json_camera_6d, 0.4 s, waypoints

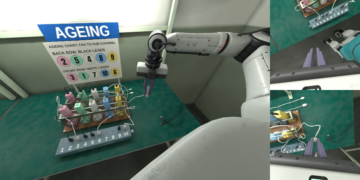R 69 13 499, -3 72 69, 99 11 -6, 15. L -384 177 142, 0 74 67, 100 3 -3, 14. Base. Head -31 42. Camera 566, 0 -74 -67
{"right": {"position": [0.069, 0.013, 0.499], "rotation": [0.119, -0.687, 0.717, 0.992, 0.107, -0.063], "gripper": 0.015}, "left": {"position": [-0.384, 0.177, 0.142], "rotation": [0.044, -0.671, 0.740, 0.999, 0.030, -0.033], "gripper": 0.014}, "base": [0.000, 0.000, 0.000], "head": [-0.546, 0.735]}

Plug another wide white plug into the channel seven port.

{"right": {"position": [-0.019, 0.119, 0.447], "rotation": [-0.175, -0.891, 0.419, 0.981, -0.124, 0.146], "gripper": 0.000}, "left": {"position": [-0.384, 0.177, 0.142], "rotation": [0.044, -0.672, 0.740, 0.999, 0.029, -0.032], "gripper": 0.014}, "base": [0.000, 0.000, 0.000], "head": [-0.547, 0.735]}
